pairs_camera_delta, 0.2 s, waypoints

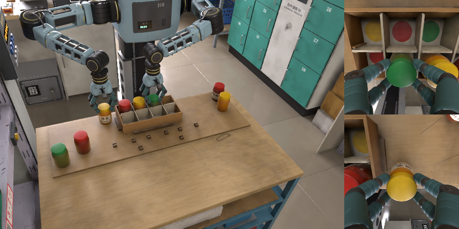R -293 -34 1184, -6 75 65, -93 21 -32, 38, tips 19 -27 131, 19 27 131, -19 27 131, -19 -26 131. L -86 -77 1244, -4 75 66, -93 22 -31, 33, tips 19 24 130, 19 -25 131, -19 -24 131, -19 23 131. Base. Camera 855, 5 -76 -65

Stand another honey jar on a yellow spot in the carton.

R: position x=+0 y=+2 z=+0 rotation rx=+0.1 ry=-0.3 rz=-0.2 grip=-2 thumb thumb_x=+0 thumb_y=-1 thumb_z=+0 index index_x=+0 index_y=-1 index_z=+0 middle middle_x=+0 middle_y=-5 middle_z=+0 ring ring_x=+0 ring_y=+2 ring_z=+0 | L: position x=+0 y=-1 z=-1 rotation rx=+0.2 ry=+0.1 rz=-0.1 grip=+4 thumb thumb_x=+0 thumb_y=+3 thumb_z=+0 index index_x=+0 index_y=-3 index_z=+0 middle middle_x=+0 middle_y=-3 middle_z=+0 ring ring_x=+0 ring_y=+3 ring_z=+0 | base forward=+0 left=+0 turn_left=+0.0
